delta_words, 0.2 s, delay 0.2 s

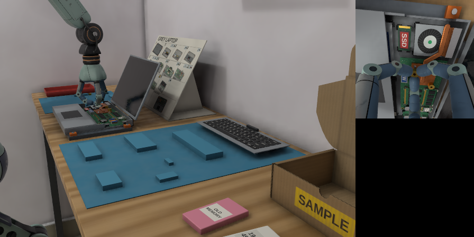R -305 306 1233, -1 100 0, 100 1 0, 9, tips 0 -13 132, 11 6 132, -12 6 132. Base. Camera 345, 0 28 96, 100 2 0

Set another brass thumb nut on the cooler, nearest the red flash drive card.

R right 1 down 1 near 1 tipaway 0 close 9t500502498i497498498m504498498 B500500500
